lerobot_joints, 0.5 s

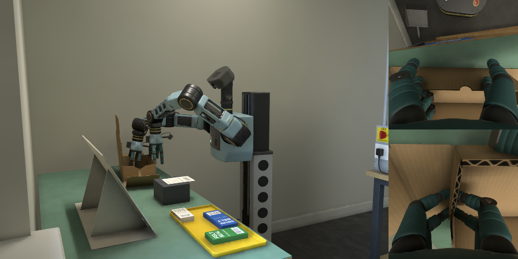R joints 94 35 -92 94 -96 83 144, 535 -122 24, 20 2 -98, -9 100 0, 0, tips 18 -11 129, 19 4 125, -19 5 124, -19 -8 125. L joints 132 1 -123 91 -44 66 161, 421 -36 70, 0 0 -100, -9 100 0, 112, tips 19 66 131, 19 -66 131, -19 -67 131, -19 66 131. Torso joints 536. Base. Camera 590 1737 456, -20 -97 -13, -98 21 -1
{"right_j1.pos": 94.1, "right_j2.pos": 35.4, "right_j3.pos": -92.2, "right_j4.pos": 94.5, "right_j5.pos": -96.0, "right_j6.pos": 83.1, "right_j7.pos": 144.4, "right_grip.pos": 0, "right_thumb_x.pos": 18.0, "right_thumb_y.pos": -10.8, "right_thumb_z.pos": 128.6, "right_index_x.pos": 18.6, "right_index_y.pos": 3.6, "right_index_z.pos": 124.9, "right_middle_x.pos": -18.6, "right_middle_y.pos": 5.1, "right_middle_z.pos": 123.8, "right_ring_x.pos": -18.6, "right_ring_y.pos": -8.2, "right_ring_z.pos": 125.4, "left_j1.pos": 131.7, "left_j2.pos": 1.4, "left_j3.pos": -123.1, "left_j4.pos": 90.7, "left_j5.pos": -43.8, "left_j6.pos": 66.0, "left_j7.pos": 161.1, "left_grip.pos": 100, "left_thumb_x.pos": 18.6, "left_thumb_y.pos": 66.1, "left_thumb_z.pos": 131.5, "left_index_x.pos": 18.6, "left_index_y.pos": -65.9, "left_index_z.pos": 130.9, "left_middle_x.pos": -18.6, "left_middle_y.pos": -66.5, "left_middle_z.pos": 131.2, "left_ring_x.pos": -18.6, "left_ring_y.pos": 66.4, "left_ring_z.pos": 131.2, "t1.pos": 536.2, "forward.pos": 0.0, "left.pos": 0.0, "turn_left.pos": 0.0}

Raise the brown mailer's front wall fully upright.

{"right_j1.pos": 93.7, "right_j2.pos": 35.2, "right_j3.pos": -92.4, "right_j4.pos": 94.4, "right_j5.pos": -96.1, "right_j6.pos": 82.9, "right_j7.pos": 144.6, "right_grip.pos": 0, "right_thumb_x.pos": 17.7, "right_thumb_y.pos": -2.9, "right_thumb_z.pos": 125.1, "right_index_x.pos": 18.6, "right_index_y.pos": -4.6, "right_index_z.pos": 120.5, "right_middle_x.pos": -18.6, "right_middle_y.pos": -9.0, "right_middle_z.pos": 115.5, "right_ring_x.pos": -18.6, "right_ring_y.pos": 7.2, "right_ring_z.pos": 116.7, "left_j1.pos": 139.0, "left_j2.pos": 9.9, "left_j3.pos": -123.4, "left_j4.pos": 105.3, "left_j5.pos": -43.8, "left_j6.pos": 65.1, "left_j7.pos": 164.4, "left_grip.pos": 100, "left_thumb_x.pos": 18.5, "left_thumb_y.pos": 66.0, "left_thumb_z.pos": 131.5, "left_index_x.pos": 18.6, "left_index_y.pos": -66.0, "left_index_z.pos": 130.8, "left_middle_x.pos": -18.6, "left_middle_y.pos": -65.5, "left_middle_z.pos": 131.2, "left_ring_x.pos": -18.6, "left_ring_y.pos": 65.5, "left_ring_z.pos": 131.3, "t1.pos": 536.0, "forward.pos": 0.2, "left.pos": -0.1, "turn_left.pos": 0.0}
